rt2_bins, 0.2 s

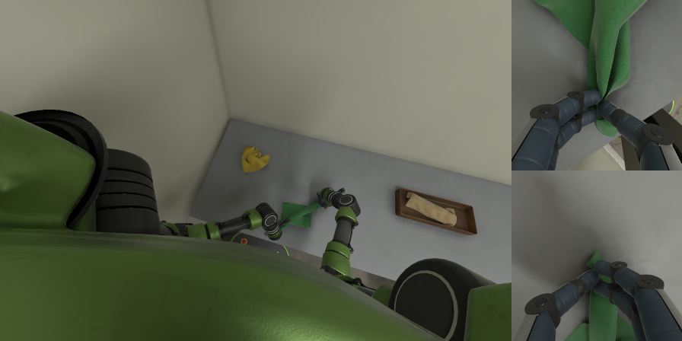R 444 -236 830, 9 0 -100, -66 -75 -6, 0, tips 0 -7 146, 12 6 148, -12 2 146. L 228 -24 831, 18 0 -98, -70 -70 -13, 0, tips 0 9 145, 12 -5 147, -12 -5 146. Base. Head 18 66. Camera 89 18 1804, 39 13 -91, 30 -95 0

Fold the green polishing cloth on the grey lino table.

0 128 128 128 128 128 128 255 128 128 128 128 128 128 128 128 128 128 128 128 128 128 128 190 128 142 129 128 113 129 128 114 129 128 128 128 128 128
